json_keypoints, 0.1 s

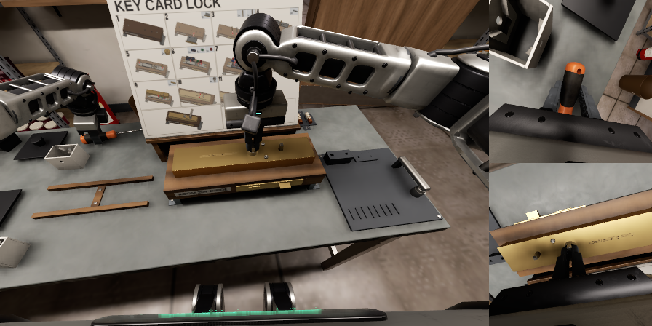R 413 -27 141, 0 0 -100, -10 100 0, 7. L 581 475 13, 7 32 -95, 94 28 17, 33. Base. Head -1 53. Camera 114 -2 465, 60 -1 -80, -2 -100 0
{"right": {"points": [413.2, -27.1, 261.3, 414.6, -40.2, 141.3, 412.0, -13.6, 141.3]}, "left": {"points": [572.1, 437.6, 126.6, 605.9, 483.0, 17.5, 555.7, 468.0, 8.6]}, "base": [0.0, 0.0, 0.000], "head": [-0.022, 0.922]}

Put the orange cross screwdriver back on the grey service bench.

{"right": {"points": [412.8, -27.0, 263.8, 414.3, -37.1, 143.8, 412.3, -16.7, 143.8]}, "left": {"points": [572.0, 437.8, 126.6, 601.4, 481.7, 16.7, 560.4, 469.5, 9.4]}, "base": [-0.2, -0.1, 0.000]}
